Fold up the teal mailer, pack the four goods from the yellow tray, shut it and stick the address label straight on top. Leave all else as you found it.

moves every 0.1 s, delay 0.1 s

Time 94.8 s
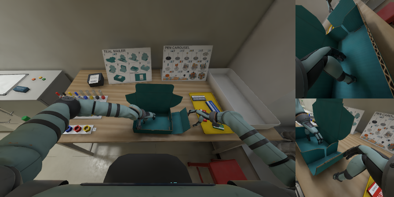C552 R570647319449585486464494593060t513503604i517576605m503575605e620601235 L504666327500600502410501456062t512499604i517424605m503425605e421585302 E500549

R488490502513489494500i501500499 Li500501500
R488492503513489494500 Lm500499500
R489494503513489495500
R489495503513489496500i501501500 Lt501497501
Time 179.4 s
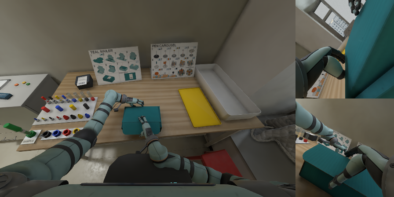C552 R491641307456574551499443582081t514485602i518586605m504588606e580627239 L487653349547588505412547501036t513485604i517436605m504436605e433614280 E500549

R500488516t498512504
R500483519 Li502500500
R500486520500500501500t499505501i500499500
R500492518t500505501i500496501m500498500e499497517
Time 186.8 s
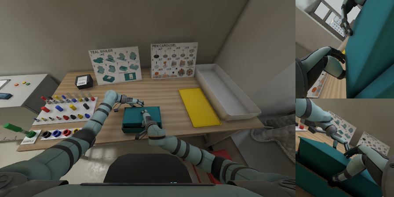C552 R493644318465588533499465593069t512500605i518581605m504581605e576625253 L487653348547588505412547501036t513485604i518436605m504436605e432614279 E500549

R500500498502500500500
hold
R500498500501500500500t500504501
Rt500503500
hold
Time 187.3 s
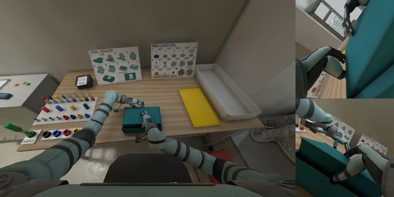C552 R493645317465587536498461592069t512500605i518581605m504581605e577625251 L487653348547588505412547501036t513485604i518436605m504436605e432614279 E500549

R500499499499500499500t500497500i500505500m500505500 L500499499
R500498497496500498500t500493499i500508499m500509500
R500498495493500498500t500492499m500509500 L500499500500500500500i500501500
R501498494492501498500t500495498i500503499m500504500 L500499501500499500500
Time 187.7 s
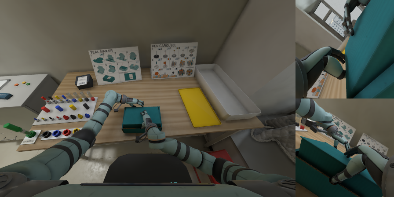C552 R493645317466588533498464593079t513494604i518586605m504586606e577625251 L487653348547588505412547501036t513485604i518436605m504436605e432613279 E500549

R501499493491501498500t500497499e494501501 L498496504500499501500
R500503492490500499500 L492490511500500503500
R500507492491500500500t500500501 L487483513500499506500
R500508494495500500500m499495501 L488473502500498511500
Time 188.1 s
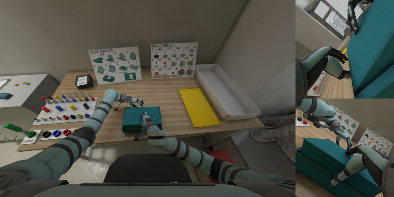C552 R493645314469593521498477597081t512489603i518589604m504594604e574626251 L485652351545589505411545501036t513485604i518437605m504436605e432612282 E500549

R501507497m499493501 L489469490500496514500
R501506497m499492501 L489472486500492511500
R501502497500500499500m499491501 L489479488500489506500
R502491498500501497500 L489486491500486501500
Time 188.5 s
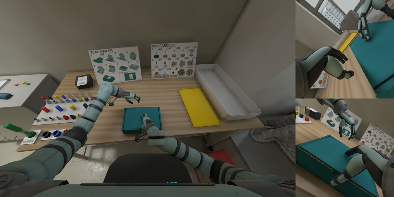C552 R493649312469593517497481598081t513489603i518589604m504594604e574626250 L479641350528596508405529493036t513485604i518437605m504436605e422612278 E500549

R502481500501501496500m499492502 L488491493501484498500
R502476500502501496500m500500501 L487493494502483497500
R506478502502498495500m500503500e499498507 L487493494502483497500
R514484509501491495500m500504499 L488493493501484498500
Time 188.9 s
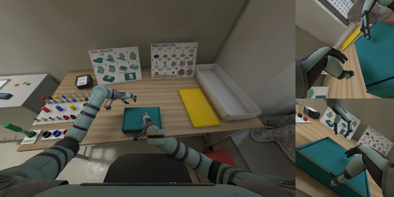C552 R494642312474595519498480598081t513489603i518589604m503586606e571627249 L473636347526595516409530471036t513485604i518437605m504436605e416616269 E500549

R520488515499485494500 L489494494501484498500
R523490517499483494500 L490494495502483498500e504512476
R523490517499483495500 L489494494502483498500e507512475
R522489516499483495500 L488494493502483498500e508511476
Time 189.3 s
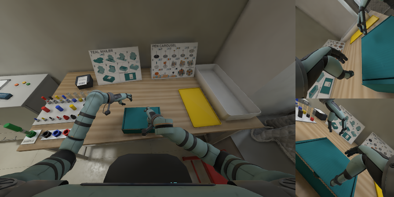C552 R502637318479597514477481595081t512489603i518589604m503589605e582621259 L468634345524594525420534450036t513485604i518437605m504436605e416621258 E500549

R521489515499483494500 L488494493502483497500
R521489515499483494500 L488494493502483497500
R522489516498483494500 L488493494502483498500
R522490516498483494500 L489493494502484498500
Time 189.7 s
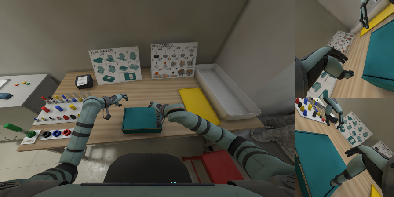C552 R512633325485599508451486586081t512489603i518589604m503590605e596609271 L462631343520592533438538431036t513485604i518437605m504436605e419625248 E500549

R522490516499483494500 L489494494501483498500
R521490516499483494500 L488494494501483498500e514505484
R521490516498484494500 L488494494502483498500e508503485
R521490516498484494500 L488494494502483498500e507502486
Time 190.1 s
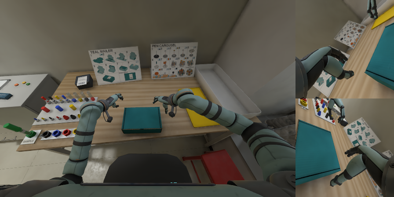C552 R522629332493600503429493570081t512489603i518589604m503590605e605595279 L456629340514591540459542419036t513485604i518437605m504436605e426628240 E500549

R517491513499486495500 L488494494502483498500e509502488
R509494506500492498500 L488494494502483498500e511502489
L488493494502483498500e511502491
L488493494502483498500e512502492
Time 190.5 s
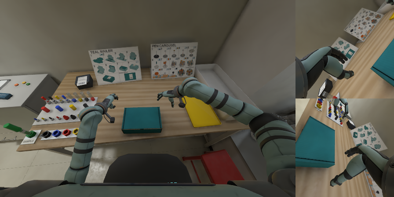C552 R529626338499600500417499555081t512489603i518589604m503590605e608586283 L450627338506589545483545412036t513485604i518437605m504436605e430629234 E500549

L490495495501486499500e511501495
L495497497500493499500e506500498
Le502500500
hold
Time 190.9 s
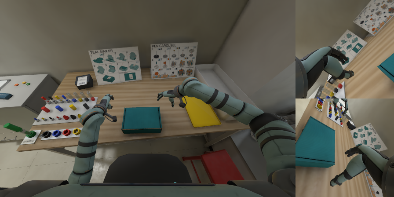C552 R529626338499600500416499555081t512489603i518589604m503590605e608587283 L446625337499589547502547412036t513485604i518437605m504436605e433629231 E500549

hold
hold
hold
R499498499
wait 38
B500505491
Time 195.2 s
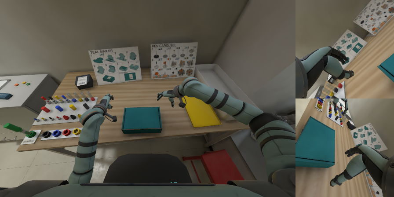C552 R529626338499600500416499555081t512489603i518589604m503590605e608586283 L446625337499589546502546411036t513485604i518437605m504436605e434629231 E500549

B500514475
B500524459
R494497498500500499500 B501531447
B501534441
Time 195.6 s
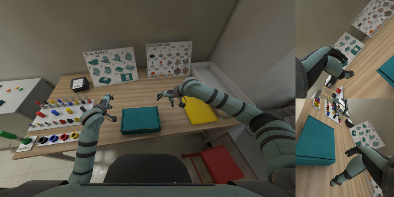C552 R528626338499600500416499555081t512489603i518589604m503590605e605586283 L445625337499589546501546411036t513485604i518437605m504436605e431629231 E500549

R498499500 B501533442
B501528450
R504500500 B501521462
B500511480
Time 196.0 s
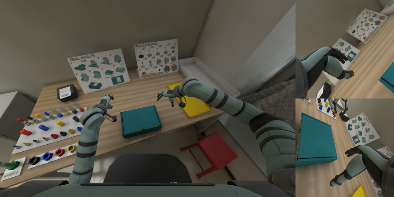C552 R529626338500600500417500555081t512489603i518589604m503590605e609586282 L447625337499589547502547412036t513485604i518437605m504436605e434629233 E500549

hold
hold
hold
hold
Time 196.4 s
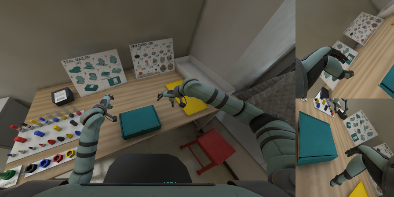C552 R529626338500600500417500555081t512489603i518589604m503590605e609586282 L447625337499589546502546411036t513485604i518437605m504436605e435629231 E500549

hold
hold
hold
hold
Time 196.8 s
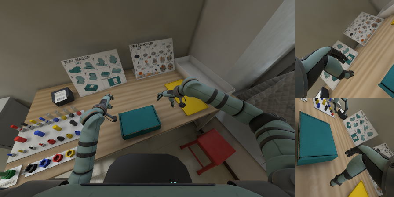C552 R529626338500600500416500555081t512489603i518589604m503590605e608586283 L446625337499589546502546411036t513485604i518437605m504436605e434629231 E500549

hold
hold
hold
hold
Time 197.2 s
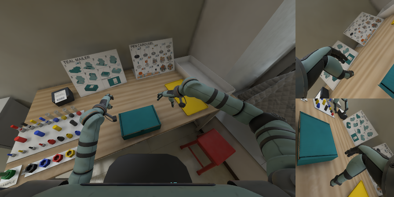C552 R529626338499600500416499555081t512489603i518589604m503590605e607586283 L446625337499589546502546411036t513485604i518437605m504436605e434629231 E500549

R491506504500493500500t500507502i500495501m500497500 L478499501500496500500t500498500i500502500m500502500e475497501
R482513508500486500500t500514501i500489501m500491500 L456499502500493500500t500496500i499503500m500501500e459493501
R478516510500484500500t500517501i500486500m500487500 L449499503500492500500t500499500i500501500m500501500e467493499
R480514509501486500500t500513500i500488500m500487500 L449499503500491500500t500496500i500503500m500502500
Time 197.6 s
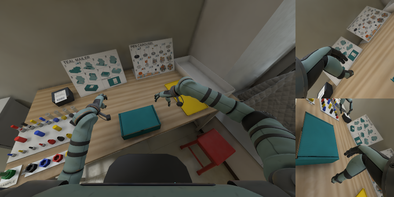C552 R524630341499600500410500543071t513499604i518580605m503584605e603588286 L434625338496589546508546412032t513483604i518439605m504438605e424628232 E500549

R489508505501492500500t500512500i500488500m500487500 L450499502500491500500t500501500i500499500m500501500
Rt500512500i500487500m500488500 L451499501501491500500t500501500i500499500
Rt500512500i500488500m500488500 L452499502501491501500
R501498498500500500500t500505500i500495500m500489500 L452498502500492501500
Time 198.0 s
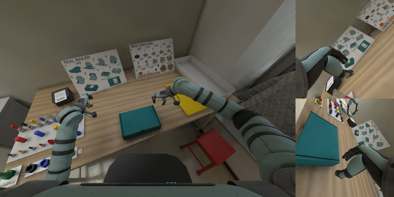C552 R520634343499600500406499533039t512514604i518564605m503567605e598590289 L411626339490589545520547414032t513483604i518438605m504439605e416625231 E500549

Rt500502500i500496500m500495500 L451498503500492500500
Rt500498500i500499500m500501500 L450499503500491500500
Rt501507499i500494499m500499500 L450499503500491501500
Rt500501500i500499500m500498500 L451499503500491501500
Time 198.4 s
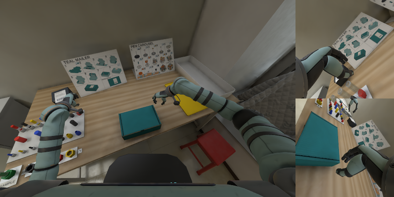C552 R520634343500600500406500533031t513517604i518559605m503561605e598590289 L389626341485589544531546417032t513483604i518438605m504439605e408622233 E500549

Rt500504500i500498500m500498500 L452499502501491501500
Rt501511498i500493499m500496499 L452499502501491501500
Rt500499500i500501500m500499500 L453499504500491500500
L454502506500492500500
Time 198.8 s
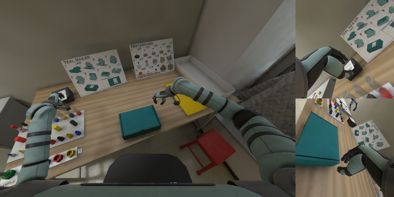C552 R520634343500600500406500533018t513526604i518554605m503558605e598590289 L367626343479588542541547422032t513483604i518438605m504439605e402618236 E500549

Rt499494501 L459507512500493501500
L465512518500495501500
L471518526
L478521528
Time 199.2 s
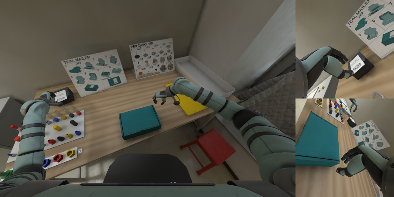C552 R520634343500600500406500533026t513520604i518558605m503558605e598590289 L348631350475588540548547426032t513483604i518438605m504439605e397614245 E500549

L488513518
hold
hold
hold
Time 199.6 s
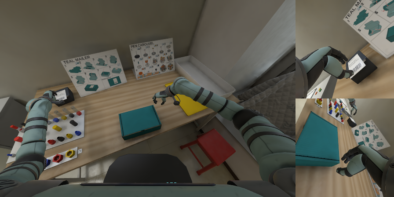C552 R520634342500600500406500533026t513520604i518558605m503558605e598590288 L344636356475588539548547426032t513483604i518438605m504439605e395610254 E500549

hold
hold
R501499500 L502499501
R502499500
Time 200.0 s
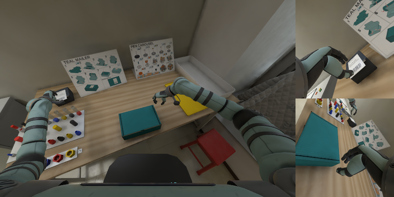C552 R520634342500600500406500533026t513520604i518558605m503558605e598590289 L344636357475588539548547426032t513483604i518438605m504439605e395610254 E500549

R502499500 L502498500
hold
hold
hold
L496518502
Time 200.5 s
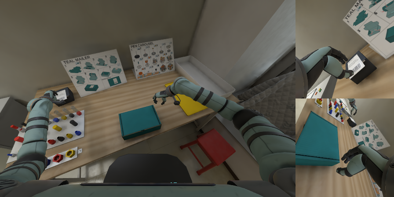C552 R520634343500600500406500533026t513520604i518558605m503558605e598590289 L344636357475588539548547426032t513483604i518438605m504439605e395610255 E500549

L491535506500499500500
L490529510
L491514512
L492504511
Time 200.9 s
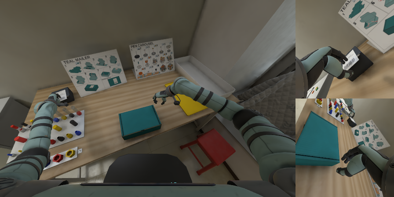C552 R520634343500600500406500533026t513520604i518558605m503558605e598590289 L341647360475588539548547426032t513483604i518438605m504439605e396608261 E500549

L494499509
L497497505
hold
L501497499
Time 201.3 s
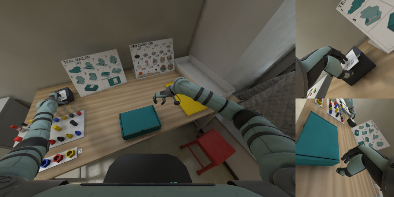C552 R520634343500600500406500533026t513520604i518558605m503558605e598590288 L338649364474588539548547426032t513483604i518438605m504439605e395603268 E500549

hold
hold
hold
L501497498
hold
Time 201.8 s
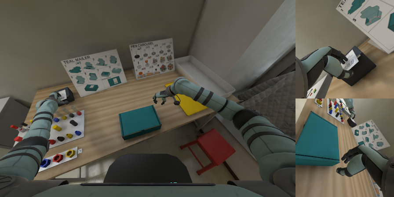C552 R520634343500600500406500533026t513520604i518558605m503558605e598590289 L338649364474588539548547426032t513483604i518438605m504439605e395602268 E500549

hold
hold
Lt500495500i500505500m500505500
hold
Li500505500m500505500
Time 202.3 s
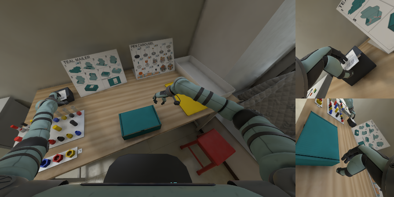C552 R520634343500600500406500533026t513520604i518558605m503558605e598590289 L338649364474588539548547426030t513482604i518439605m504440605e395603268 E500549

Lt500496500i500505500m500505500
Lt500496500i500505500m500505500
Li500506500m500505500
Lt500496500i500506500m500505500
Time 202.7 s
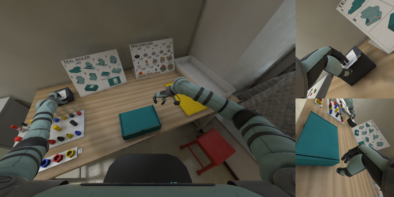C552 R520634343500600500406500533026t513520604i518558605m503558605e598590289 L338649364474588539548547426018t513477604i518446606m504447605e395603267 E500549

Lt500496500i500506500m500505500
Lt500496500i500506500m500500499
Lt500495500i500501499
Lt500496499i499505498m500503499
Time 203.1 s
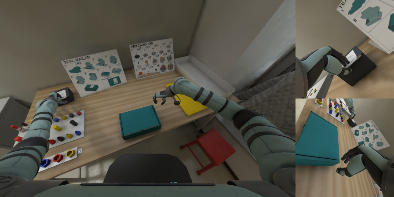C552 R520634343500600500406500533026t513520604i518558605m503558605e598590289 L338648364474588539548547426011t513474605i518451606m504450606e395603268 E500549

Lt500494498i499507497m500504499
hold
Lm500504499
L501499498i500506498
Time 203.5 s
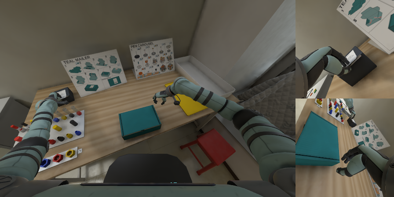C552 R520634343500600500406500533026t513520604i518558605m503558605e598590289 L338648364474588539548547426007t513471604i517452605m504450605e395603268 E500549

hold
L501499498
L501498498
Lm500504498
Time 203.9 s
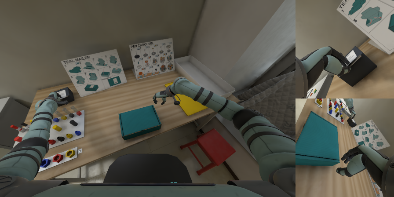C552 R520634343500600500406500533026t513520604i518558605m503558605e598590289 L338648364474588540548547426006t513470603i518453605m503451605e395603267 E500549

L501498498
hold
L502497498m500503499
L501495498502500501500
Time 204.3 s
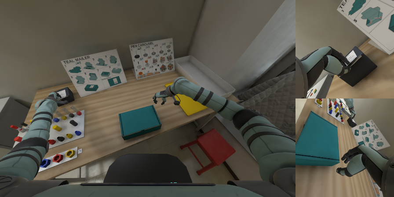C552 R520634343500600500406500533026t513520604i518558605m503558605e598590288 L338648364474588539548547426004t513469603i518453605m503452605e395603267 E500549

L501491498506500504500
L501488499509500506500t500498500i500505499
L500486500510500507500t500497499
L500483501512500508500t500495499i499505499m500501500
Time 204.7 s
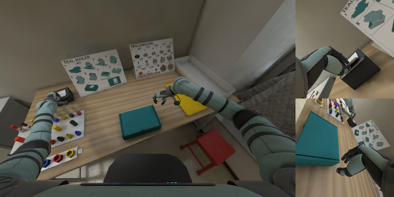C552 R521634343500600500406500533026t513520604i518558605m503558605e598590288 L337645364470584546546555430001t513469603i518456605m503455604e396605265 E500549

L499479502514500509500t501493498i499506498m500502500
L500473500514500509500t501493498m500503500
L503466496512500509500t501492498i500506498m500504499
L506459491510500508500t501491497i500507497m500504498
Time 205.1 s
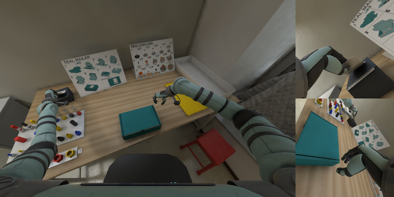C552 R520634343500600500406500533026t513520604i518558605m503558605e598590288 L337636366461569561538573443000t513467603i517458605m503455604e401609265 E500549

L508453487509500506500t501490496i499509496m501505498
L507462488507500504500t501488496i499509496
L504481494t501487495i499509496m501505498
Lt502486494i499510495m500505497
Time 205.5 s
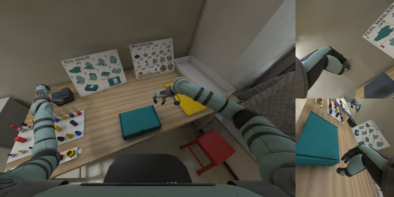C552 R520634343500600500406500533026t513520604i518558605m503558605e598590289 L339618362455556569531583453000t513466603i518458605m504457604e403614258 E500549

Li498511496m500506497
L501498499
hold
Li501512494
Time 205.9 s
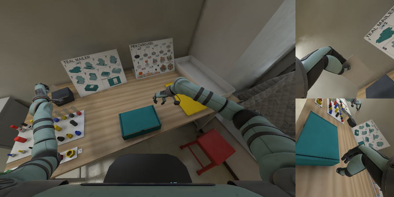C552 R520634343500600500406500533026t513520604i518558605m503558605e598590288 L339617362455556570530583453000t512466603i515458605m504458604e403614258 E500549

L501498499
Le497499500
Lt501485494i497507497
Le495498497
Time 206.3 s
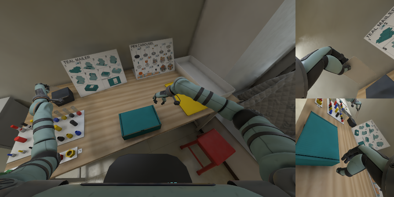C552 R520634343500600500406500533026t513520604i518558605m503558605e598590289 L339617362455556570530583453000t513467603i521461604m504457604e403614258 E500549

Le493496496
Li497509495m500506496e493496497
Le492496496
Le489494495
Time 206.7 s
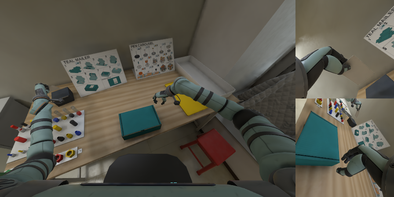C552 R520634343500600500406500533026t513520604i518558605m503558605e598590289 L339617362455556570530583453000t513466603i518459605m504458604e400613256 E500549

Le487492494
Le484489493
Le479485492
Le475480492
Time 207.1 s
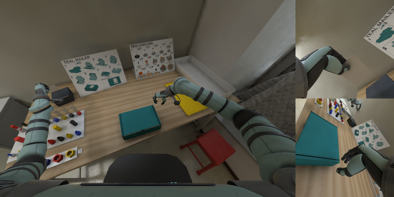C552 R520634343500600500406500533026t513520604i518558605m503558605e598590289 L339617362454556569530583453000t512466603i516458605m504458603e394610253 E500549

Le474475494
L502498499e474471497
Le476468501
Le479468504
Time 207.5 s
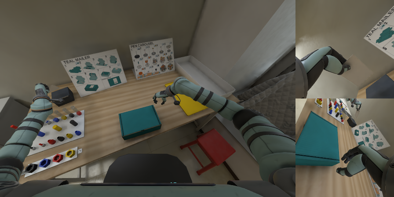C552 R520634343500600500406500533026t513520604i518558605m503558605e598590289 L339617362454555570530583453000t512466603i516458605m504458603e383599250 E500549

R500499499 L516498495500501499500e486480497
L538500489500502500500e495497486
R500499498 L550500486500503500500e500507482
R499500497 L553500486500503500500e503511483
